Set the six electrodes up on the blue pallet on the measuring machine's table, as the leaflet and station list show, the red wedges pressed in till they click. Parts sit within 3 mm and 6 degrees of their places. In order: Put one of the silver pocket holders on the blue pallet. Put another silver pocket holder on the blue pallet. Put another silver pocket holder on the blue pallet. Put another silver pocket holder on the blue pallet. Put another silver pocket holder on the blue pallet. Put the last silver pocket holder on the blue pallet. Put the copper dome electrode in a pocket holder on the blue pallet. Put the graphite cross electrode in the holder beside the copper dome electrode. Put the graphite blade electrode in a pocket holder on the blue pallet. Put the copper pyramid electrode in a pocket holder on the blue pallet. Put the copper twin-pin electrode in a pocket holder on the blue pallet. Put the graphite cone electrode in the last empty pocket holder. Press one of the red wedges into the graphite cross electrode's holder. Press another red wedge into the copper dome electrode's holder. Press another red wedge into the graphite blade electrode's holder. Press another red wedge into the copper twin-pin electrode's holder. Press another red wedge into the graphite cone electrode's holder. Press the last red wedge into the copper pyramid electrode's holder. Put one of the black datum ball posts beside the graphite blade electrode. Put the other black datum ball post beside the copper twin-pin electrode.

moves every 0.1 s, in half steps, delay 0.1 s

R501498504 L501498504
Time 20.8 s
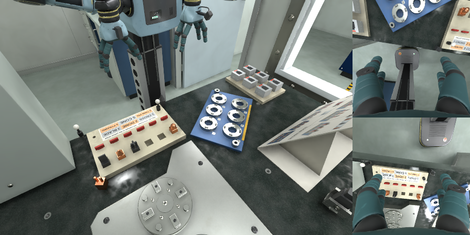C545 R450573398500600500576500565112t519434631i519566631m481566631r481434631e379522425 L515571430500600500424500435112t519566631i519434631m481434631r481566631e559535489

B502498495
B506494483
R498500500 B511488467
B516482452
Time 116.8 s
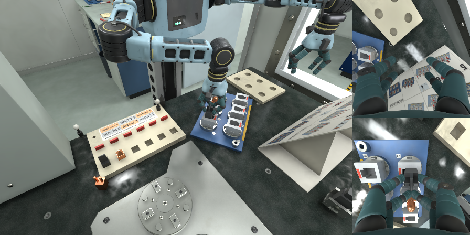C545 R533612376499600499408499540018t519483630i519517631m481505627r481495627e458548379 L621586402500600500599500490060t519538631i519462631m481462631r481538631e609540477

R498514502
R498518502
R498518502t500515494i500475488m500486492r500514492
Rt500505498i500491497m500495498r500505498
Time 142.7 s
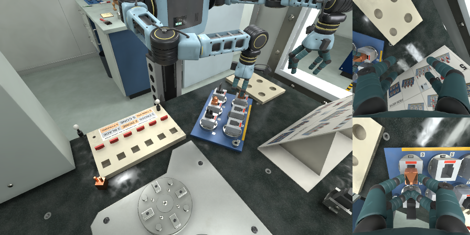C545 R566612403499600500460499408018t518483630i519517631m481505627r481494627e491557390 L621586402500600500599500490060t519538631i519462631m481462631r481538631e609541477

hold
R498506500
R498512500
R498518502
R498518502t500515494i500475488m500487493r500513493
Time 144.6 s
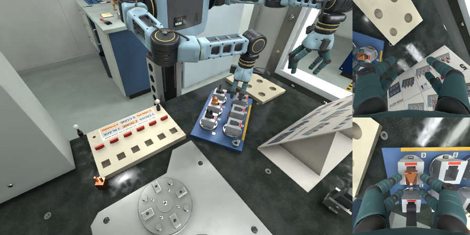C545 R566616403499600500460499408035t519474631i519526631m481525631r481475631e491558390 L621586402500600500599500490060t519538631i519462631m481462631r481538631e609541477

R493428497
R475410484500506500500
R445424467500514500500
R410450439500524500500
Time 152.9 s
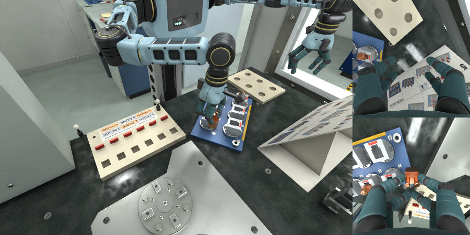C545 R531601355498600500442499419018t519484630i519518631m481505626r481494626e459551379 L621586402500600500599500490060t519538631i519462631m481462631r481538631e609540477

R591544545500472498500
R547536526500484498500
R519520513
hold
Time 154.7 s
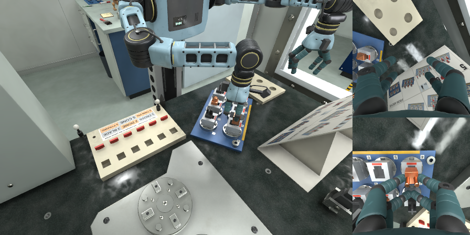C545 R550609364504600497460499408018t518483630i519518631m481505626r481494626e474554382 L622586402500600500599500490060t519538631i519462631m481462631r481538631e609541478

R481514509487498472500i500467482e435508491
R485508509496498487500e465500496
R489502508502498500500e496498499
R499498504506500513500
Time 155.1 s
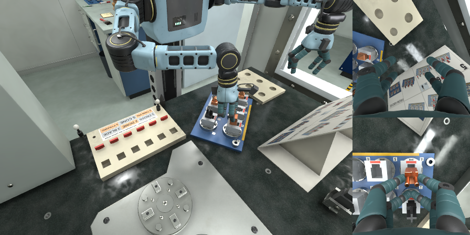C545 R548612365519598490461498408018t518483631i519518631m481505626r481494626e461556380 L621586402500600500599500490060t519538631i519462631m481462631r481538631e609541478

R506500499510500521500
R510500496510500523500
R510500498510500521500
R506498501505500515500
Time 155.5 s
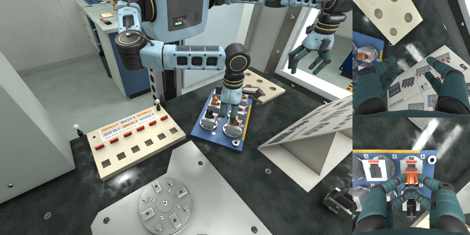C545 R548612365508600496461499408018t518483631i519518631m481505626r481494626e467556380 L621586402500600500599500490060t519538631i519462631m481462631r481538631e609540477

hold
hold
hold
R498498502
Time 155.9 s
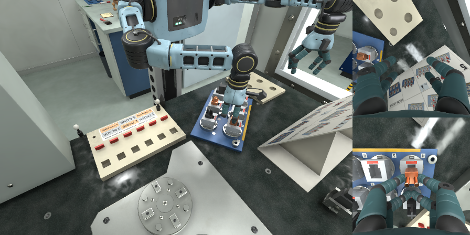C545 R549612365502600497461498408018t518483631i519518631m481505626r481494626e472555381 L621586402500600500599500490060t519538631i519462631m481462631r481538631e609540478

hold
Rt501520492i499467482
R496498501i499467482
Ri499467482
Ri499467482
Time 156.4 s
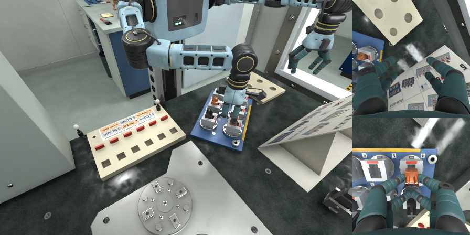C545 R549612365502600497462498408018t519483631i519518631m481505626r481494626e472555381 L621586402500600500599500490060t519538631i519462631m481462631r481538631e609540478

R498498502i499467482
Ri499467482
Ri499467482
R498502502i499467481
R498508502i499467481
R498514502i499467482
R498516502i499467482
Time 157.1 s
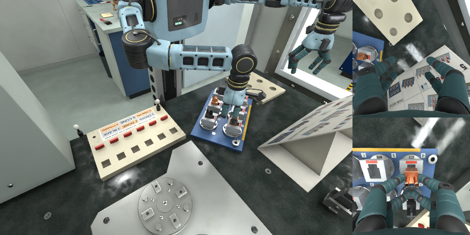C545 R549613365502600497462498408018t519483631i519518631m481505626r481494626e472555381 L621586402500600500599500490060t519538631i519462631m481462631r481538631e609540478

R498514500t500510497i499482493m500491496r500509496
R498508500t499500500i500500499m500499500r500499500
R498502502t500498500i500502500m500502500r500498500
Rt500496500i500504500m500504500r500496500
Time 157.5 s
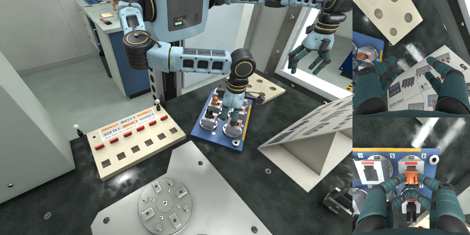C545 R549616364502600497462498408020t519483631i519519631m481506627r481494627e472556382 L621586402500600500599500490060t519538631i519462631m481462631r481538631e609540478

Rt500492500i500507500m500512502r500490502
Rt500491500i500508500m500514503r500487503
Rt500491500i500504500m500514503r500487503
Ri500501500m500510502r500490502
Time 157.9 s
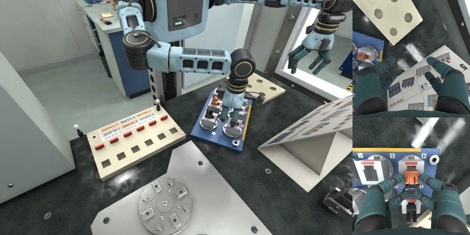C545 R549616364503600497462498408032t519477631i519525631m481515628r481485628e472557382 L621586402500600500599500490060t519538631i519462631m481462631r481538631e609540477

Rt499500500i500498500m500506502r500494502
Rt500502500r500496501
Rt500503500i500499500m500502501
hold
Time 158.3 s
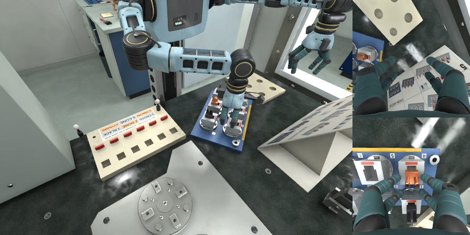C545 R549616365503600497462498408036t518473631i519526631m481525631r481476631e472557382 L621586402500600500599500490060t519538631i519462631m481462631r481538631e609540478

hold
R498462500
R492426503502502500500
R473396517505510503500
R445398536509522507500
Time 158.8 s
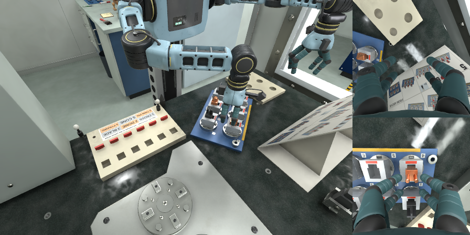C545 R549611364503600497461499408035t519474631i519526631m481525631r481475631e472554381 L621586402500600500599500490060t519538631i519462631m481462631r481538631e609540478

R406430557517538513500
R373472575522550519500
R353508587526558522500
R345526590528560521500
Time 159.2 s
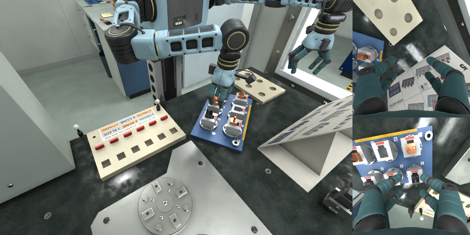C545 R535598373498600505444503417035t519474631i519526631m481525631r481475631e460550379 L621586402500600500599500490060t519538631i519462631m481462631r481538631e609540478

R344540592528562523500
R344546592528562523500
R346546594528562523500
R351538591528558523500
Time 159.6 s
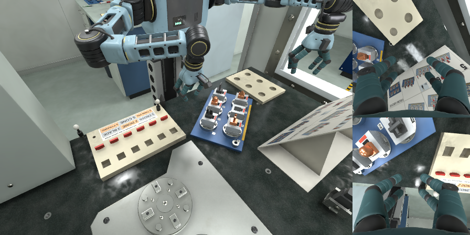C545 R508604389491597522418505444035t519474631i519526631m481525631r481475631e436554382 L621586402500600500599500490060t519538631i519462631m481462631r481538631e609540477

R379528576524548520500
R412518554519536515500
R453510531
R478504514507510505500
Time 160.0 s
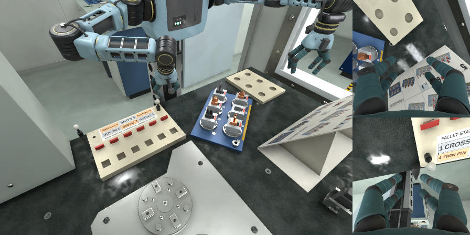C545 R486609403490592538404501471035t519474631i519526631m481525631r481475631e416552392 L621586402500600500599500490060t519538631i519462631m481462631r481538631e609540477

hold
hold
R499500504
hold
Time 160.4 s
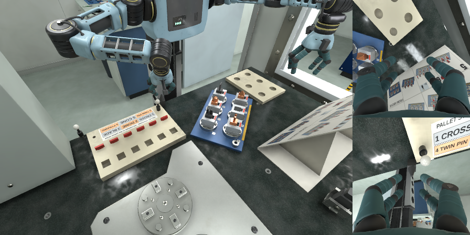C545 R483610404490591541403500476035t519474631i519526631m481525631r481475631e413551393 L621586402500600500599500490060t519538631i519462631m481462631r481538631e609541477

hold
hold
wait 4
R497512507500496500500
R495526509500494502500
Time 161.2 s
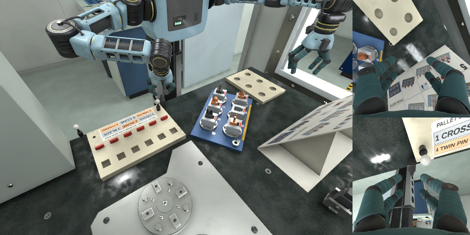C545 R483610405490591541403500476035t519474631i519526631m481525631r481475631e413551393 L621586402500600500599500490060t519538631i519462631m481462631r481538631e609540477

R495538515500494502500
R493544519
R492548524500496500500
R492548524
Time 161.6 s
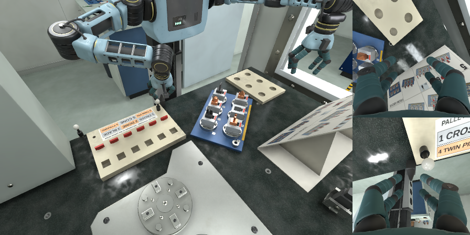C545 R482616406488590541404499473035t519474631i519526631m481525631r481475631e414553393 L621586402500600500599500490060t519538631i519462631m481462631r481538631e609540477

R494542521
R495534519
R496520513
hold
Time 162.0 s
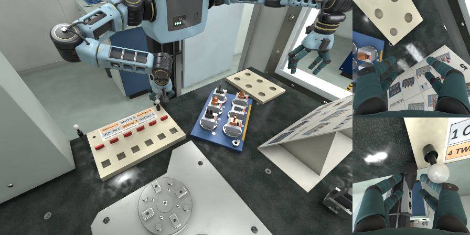C545 R481624410487590541404499471035t519474631i519526631m481525631r481475631e414555393 L621586402500600500599500490060t519538631i519462631m481462631r481538631e609540477

hold
R500500502t500505500i500494500m500494500r500505500
Rt500511500i500488500m500488500r500511500
Rt500511500i500488500m500488500r500511500
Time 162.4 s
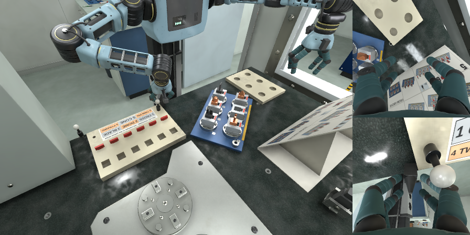C545 R481625411487590541404499471033t519475631i519525631m481524631r481475631e414555394 L621586402500600500599500490060t519538631i519462631m481462631r481538631e609540477

Rt500501500i500497499m500497499r500502500
Rt500508496i500486494m500488494r500511495
Rt500516492i500474487m500479488r500521489
Rt500520490i500470484m500474485r500527485
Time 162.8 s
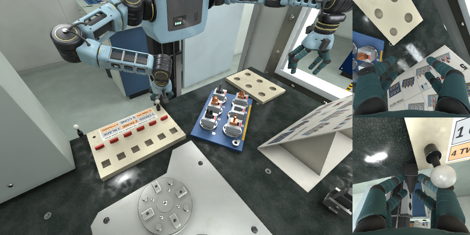C545 R481625411487590541404499471021t519481631i519518631m481514630r481484630e414555393 L621586402500600500599500490060t519538631i519462631m481462631r481538631e609541477

Rt500519492m500482490r500518490
Rt500520492i500469484m500483491r500517491
Rt500519492
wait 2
R510462498498504500500
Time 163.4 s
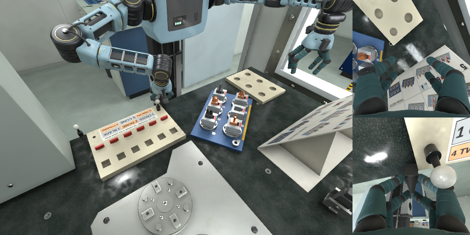C545 R481625411487590541404499471018t519483630i519518631m481504626r481494627e414555393 L621586402500600500599500490060t519538631i519462631m481462631r481538631e609540477

R529424491498508500500e510484488
R569384478500518500500e541484468
R612366464500526500500e578488448
R644370454502534500500
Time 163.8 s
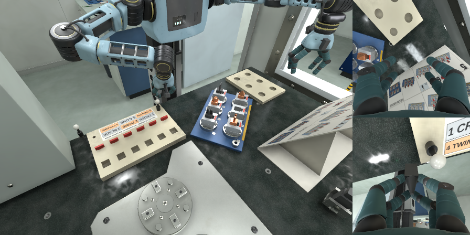C545 R486614409489591541403499476018t519483630i519518631m481504626r481494627e416553392 L621586402501600500599499490060t519538631i519462631m481462631r481538631e609540477

R662390449502538500500
R668428448502542498500
R670464448500542498500
R670488448500542498500
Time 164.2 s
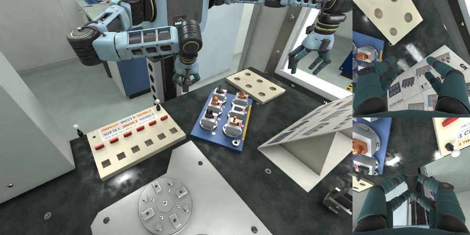C545 R513595399498590543400499498018t519483630i519518631m481504626r481494627e437553381 L621586402500600500599500490060t519538631i519462631m481462631r481538631e609540477

R668502448498542498500
R667526446497542496500
R660552450497542496500
R631570459497534496500
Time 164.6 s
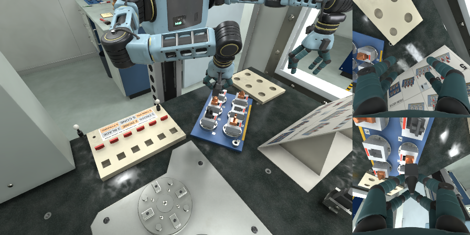C545 R542595389509590542403499522018t519483630i519518631m481504626r481494627e462553379 L621586402501600500599499490060t519538631i519462631m481462631r481538631e609540477

R594570471495526497500
R552548485495516497500
R521524494
hold
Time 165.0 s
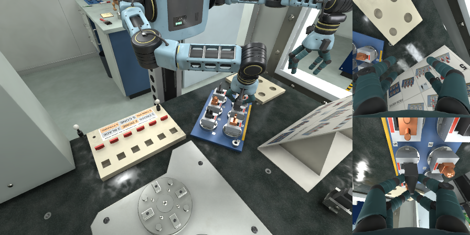C545 R562606383516590540408499538018t519483630i519518631m481504626r481494627e479557384 L621586402500600500599500490060t519538631i519462631m481462631r481538631e609540478

hold
hold
hold
hold
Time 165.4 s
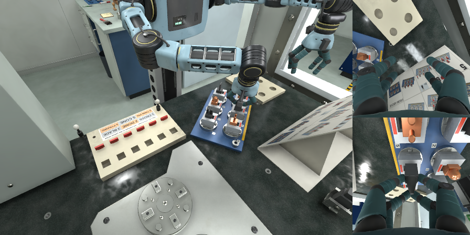C545 R563607383517590539408500539018t519483630i519518631m481504626r481494627e480557384 L621586402500600500599500490060t519538631i519462631m481462631r481538631e609540478

R498498502
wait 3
R502504512487498508500i500468483
R506510523476498514500
R507512527473498517500
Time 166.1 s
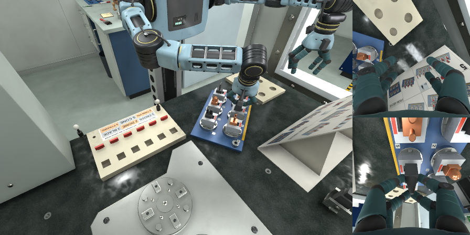C545 R563608384515592536408500539018t519483630i519518631m481504626r481494627e480557384 L621586402500600500599500490060t519538631i519462631m481462631r481538631e609540478

R506512521476500512500
R503508516489500506500
R502504510500500500500
R498502502513500494500
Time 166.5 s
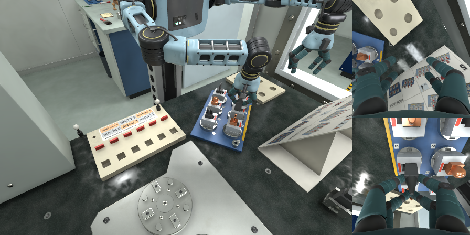C545 R564610387508597525408498539018t519483630i519518631m481504626r481494627e483555385 L621586402500600500599500490060t519538631i519462631m481462631r481538631e609540478

R495502495521500490500
R492502489523500490500
R492502489521500490500
R495502493513500494500
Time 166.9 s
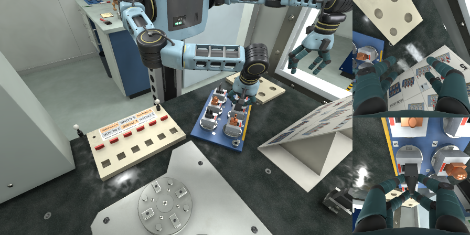C545 R564610386513593535408498538018t519483630i519518631m481504626r481494627e482557385 L621586402500600500599500490060t519538631i519462631m481462631r481538631e609540477

hold
R498500500502500498500
hold
hold
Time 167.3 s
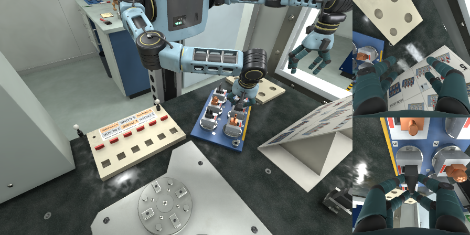C545 R563611385515591539408498538018t519483630i519518631m481504626r481494627e481558385 L621586402500600500599500490060t519538631i519462631m481462631r481538631e609540478

R498506500
R498512502
R498518502
R498518502t500514495i500475488m500487493r500513493
